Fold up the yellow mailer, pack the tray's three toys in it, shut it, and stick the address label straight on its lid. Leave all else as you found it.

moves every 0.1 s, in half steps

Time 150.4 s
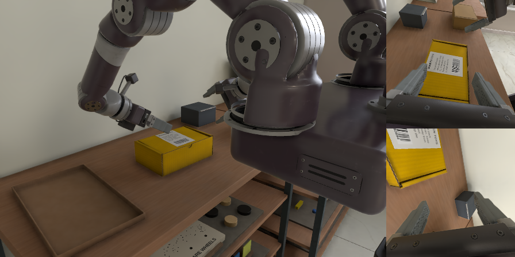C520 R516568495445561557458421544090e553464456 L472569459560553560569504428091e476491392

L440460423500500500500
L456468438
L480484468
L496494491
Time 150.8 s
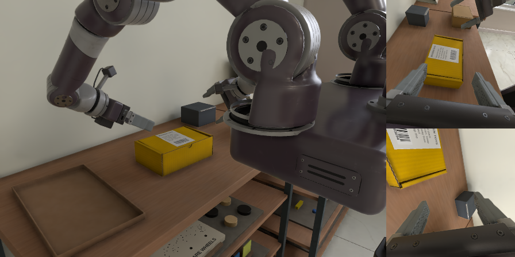C520 R516568495445561557457421544090e553464456 L461562445560553560569504428091e471487384

hold
hold
hold
hold
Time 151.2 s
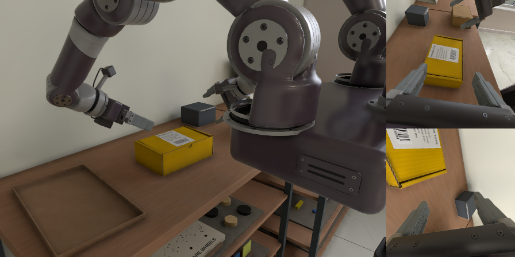C520 R516568495445561557457421544090e553464456 L461562445560553560569504428091e471487384

hold
hold
hold
hold
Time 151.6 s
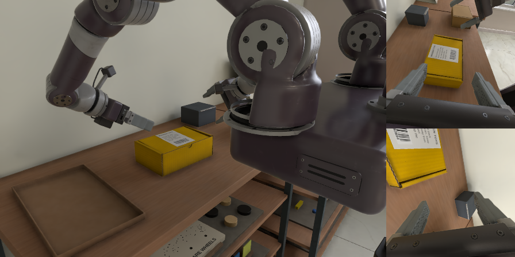C520 R516568495445561557457421544090e553464456 L461562445560553560569504428091e471487384

hold
hold
hold
hold
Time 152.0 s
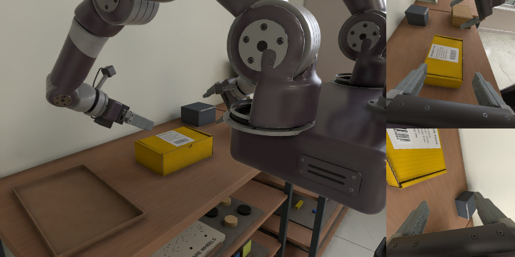C520 R516568495445561557457421544090e553464456 L461562445560553560569504428091e471487384

done
